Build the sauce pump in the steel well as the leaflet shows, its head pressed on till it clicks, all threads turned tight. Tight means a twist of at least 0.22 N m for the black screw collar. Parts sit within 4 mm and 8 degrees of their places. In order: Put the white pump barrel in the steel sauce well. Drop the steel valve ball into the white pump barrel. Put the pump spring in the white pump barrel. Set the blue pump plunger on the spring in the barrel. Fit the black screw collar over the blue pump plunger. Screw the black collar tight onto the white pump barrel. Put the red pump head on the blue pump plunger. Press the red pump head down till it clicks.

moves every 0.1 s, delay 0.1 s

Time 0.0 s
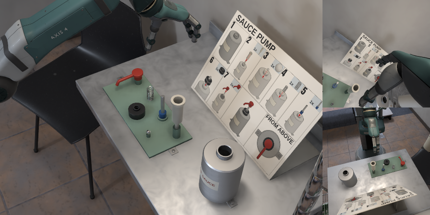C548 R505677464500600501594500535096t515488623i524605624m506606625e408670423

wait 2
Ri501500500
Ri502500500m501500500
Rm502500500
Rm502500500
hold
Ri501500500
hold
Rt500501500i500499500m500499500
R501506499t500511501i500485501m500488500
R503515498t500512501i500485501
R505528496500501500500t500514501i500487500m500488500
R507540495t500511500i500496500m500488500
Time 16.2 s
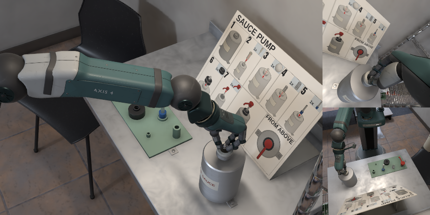C548 R539721417500600500600500505006t516534625i524555625m506555626e423654407

Rt500499500i500501500m500501500
Rt500497500i500503500m500503500
Rt500495500i500505500m500505500
Rt500484499i501516499m500519499
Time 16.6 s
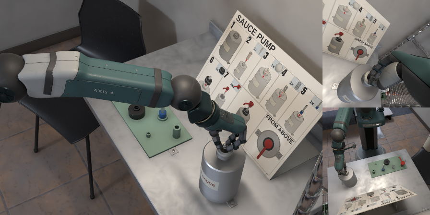C548 R539721417500600500600500505010t516532625i524557625m507557626e423654407

R500499500i500519500m500519500
hold
Rt500496500m500505500
Ri500502500
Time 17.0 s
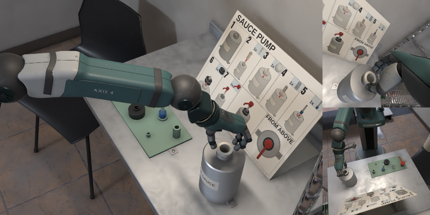C548 R539720417500600500600500505044t515517624i524576625m507577625e423654407

R500499501
R499495503
R495491508500499500500t500501500
R487494521500496500500
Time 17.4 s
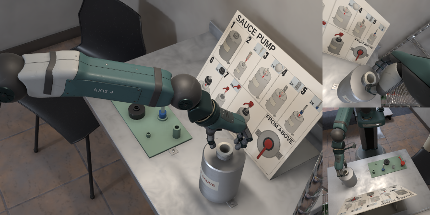C548 R538719418500600500600500505045t515517624i524577625m507577625e422653408

R479501535500494500500
R474508546500492500500
R472511549500491500500
R471512550500491501500
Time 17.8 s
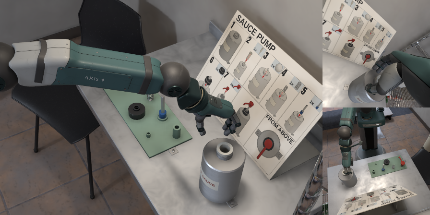C548 R530720432501600500599499514044t515517624i524577625m507577625e415647413

R470513551500491501500
R471514551500491500500
R471515551500491500500
R471515551500490500500
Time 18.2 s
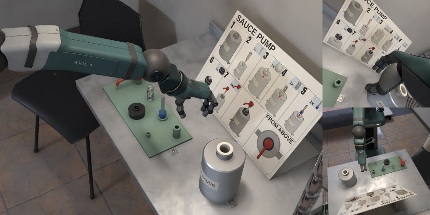C548 R518726452500600500596500527044t515517624i524577625m507577625e410644419

R471515551500490500500
R470516551500490500500
R470517550500491501500
R471518550500491501500
